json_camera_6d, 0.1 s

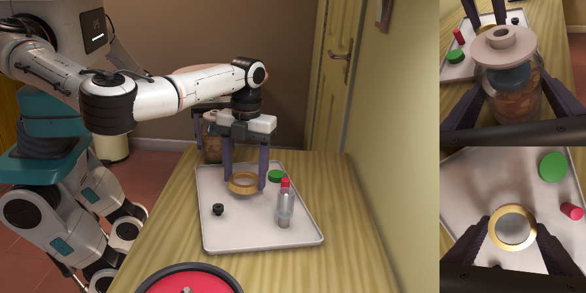R 60 79 840, 1 90 43, 89 19 -42, 76. L -11 -9 1008, 10 81 -58, -99 6 -10, 83. Camera 481, -1 -90 -44
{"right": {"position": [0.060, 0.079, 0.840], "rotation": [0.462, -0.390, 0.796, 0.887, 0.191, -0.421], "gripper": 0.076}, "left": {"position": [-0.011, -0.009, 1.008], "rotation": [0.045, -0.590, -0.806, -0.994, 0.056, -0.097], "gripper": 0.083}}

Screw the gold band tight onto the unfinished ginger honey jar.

{"right": {"position": [0.051, 0.039, 0.847], "rotation": [0.343, -0.412, 0.844, 0.939, 0.138, -0.314], "gripper": 0.066}, "left": {"position": [-0.011, -0.009, 1.008], "rotation": [0.045, -0.591, -0.805, -0.994, 0.056, -0.097], "gripper": 0.082}}
